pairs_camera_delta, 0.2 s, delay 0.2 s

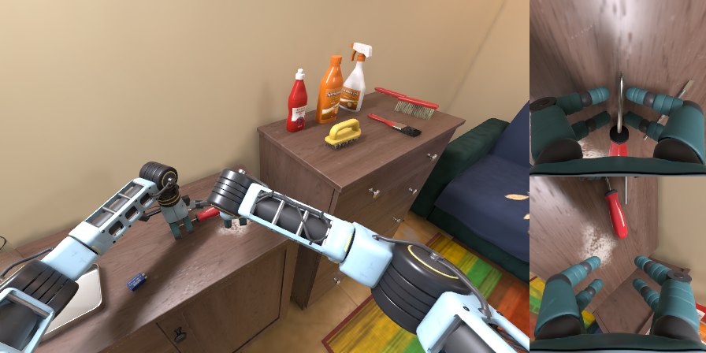R -85 77 609, -12 22 97, -15 -97 20, 44, tips 19 -30 131, 19 30 131, -19 30 131, -19 -30 131. L -258 165 714, 4 75 66, -50 -56 66, 17, tips 19 16 109, 19 -16 109, -19 -17 109, -19 16 109. Camera 572, 0 -78 -63

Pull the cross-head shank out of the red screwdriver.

R: position x=+0 y=+0 z=+0 grip=+1 thumb thumb_x=+0 thumb_y=+0 thumb_z=+0 index index_x=+0 index_y=+1 index_z=+0 middle middle_x=+0 middle_y=+1 middle_z=+0 ring ring_x=+0 ring_y=-1 ring_z=+0 | L: position x=-2 y=-2 z=+2 grip=+1 thumb thumb_x=+0 thumb_y=+1 thumb_z=+0 index index_x=+0 index_y=+0 index_z=+0 middle middle_x=+0 middle_y=+0 middle_z=+0 ring ring_x=+0 ring_y=+0 ring_z=+0
